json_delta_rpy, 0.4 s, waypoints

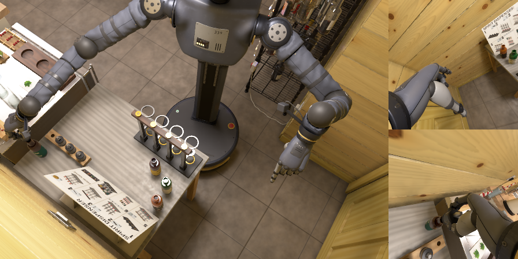R 587 -657 220, 1 -1 -100, 41 -91 1, 26, tips 11 27 124, 27 65 125, 9 69 125, -10 43 56, -21 38 54. L 521 340 501, 0 0 -100, -97 26 0, 72, tips 15 12 123, 15 -106 124, 6 -44 74, -10 -40 66, -21 -39 60. Base. Camera 920 121 1463, -41 -8 -91, -27 96 4

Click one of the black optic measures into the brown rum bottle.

{"right": {"position": {"x": 1.4, "y": -0.6, "z": 0.2}, "rotation": {"roll": -0.2, "pitch": -0.2, "yaw": -0.1}, "grip": 0.12, "thumb": {"thumb_x": 9.6, "thumb_y": 46.2, "thumb_z": -24.0}, "index": {"index_x": -6.4, "index_y": -24.0, "index_z": -9.9}, "middle": {"middle_x": -4.7, "middle_y": -27.9, "middle_z": -14.0}, "ring": {"ring_x": -0.2, "ring_y": 0.2, "ring_z": -0.4}, "little": {"little_x": 0.6, "little_y": 0.0, "little_z": 0.4}}, "left": {"position": {"x": -0.8, "y": 0.1, "z": 0.4}, "grip": 0.74, "thumb": {"thumb_x": 0.0, "thumb_y": -0.3, "thumb_z": 0.1}, "index": {"index_x": -0.3, "index_y": -0.9, "index_z": 0.1}, "middle": {"middle_x": 0.0, "middle_y": 0.0, "middle_z": 0.8}, "ring": {"ring_x": -0.1, "ring_y": -0.1, "ring_z": -0.1}, "little": {"little_x": 0.0, "little_y": 0.2, "little_z": 0.3}}, "base": {"forward": 0.1, "left": 0.0, "turn_left": 0.0}}
